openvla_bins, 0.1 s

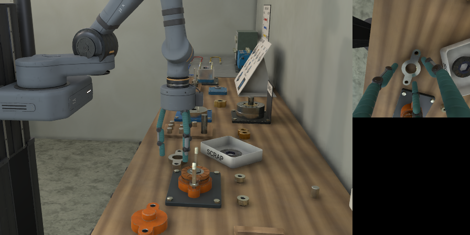R 6 103 1143, 0 96 28, 58 -23 79, 79. Base. Camera 1295, 0 -96 -28

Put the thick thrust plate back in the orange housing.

128 131 129 128 128 128 157 128 128 128
